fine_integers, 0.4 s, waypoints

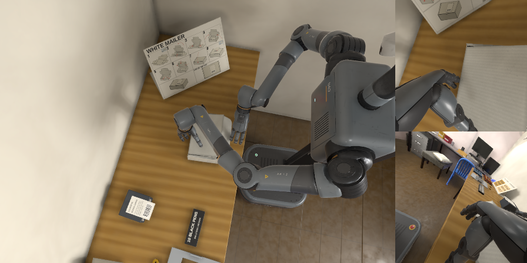R 343 -57 63, -5 1 -100, 16 99 0, 96, tips 17 -13 122, 29 106 123, 6 107 124, -18 103 122. L 568 36 104, -47 42 -78, -59 51 63, 96, tips 17 13 122, 30 -111 121, 6 -107 125, -18 -107 121. Base. Camera 486 406 1309, 6 -33 -94, -99 -15 -1
34342,-5688,6295,-2428,-30771,-16,9600,1661,-1274,12171,2912,10650,12291,560,10730,12435,-1762,10315,12205,56770,3636,10400,11275,-24889,-8824,9600,1720,1312,12181,2957,-11080,12148,560,-10701,12505,-1797,-10677,12100,0,0,0

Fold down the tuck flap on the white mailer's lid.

36305,-5670,8558,-2598,-31307,-86,9600,1670,-1284,12168,2920,10636,12296,560,10680,12458,-1875,11046,11958,56440,3609,10314,11066,-24885,-8862,9600,1728,1338,12187,2850,-9909,12576,560,-10715,12503,-1761,-10678,12102,-4,0,-1
